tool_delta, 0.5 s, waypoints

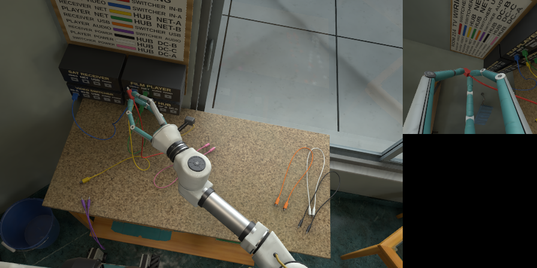R -125 868 529, -61 11 78, -12 96 -23, 13, tips 0 -22 200, 8 3 200, -7 5 200. Base. Camera 1419, 8 89 44, 100 -8 0

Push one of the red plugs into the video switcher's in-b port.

R472556504500499500496i487498496m513498496 B500500500
